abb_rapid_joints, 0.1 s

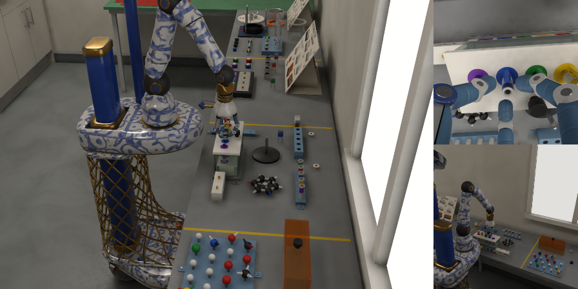R joints -7 8 -25 138 7 35 -80, 340 -79 176, 0 1 -100, 55 84 1, 26, tips 0 -21 147, 19 11 146, -18 10 147. Torso joints 583. Base. Camera 520 -1665 1173, -11 83 -55, 99 12 -1
MoveAbsJ [-7.4,7.8,-24.9,138.1,6.8,35.4,-79.7], vmax, fine, tool0;
g_MoveTo 26.2;
Set_thumb [0.0,-20.8,146.8];
Set_index [18.6,10.6,146.2];
Set_middle [-18.3,10.4,146.9];
Set_torso [582.7];
Set_base [0.0,0.0,0.0];

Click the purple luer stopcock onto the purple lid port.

MoveAbsJ [-9.2,2.8,-24.7,136.7,2.8,41.2,-75.6], vmax, fine, tool0;
g_MoveTo 26.4;
Set_thumb [0.0,-21.0,146.8];
Set_index [18.4,10.3,146.1];
Set_middle [-18.5,10.6,146.9];
Set_base [0.1,0.1,0.0];
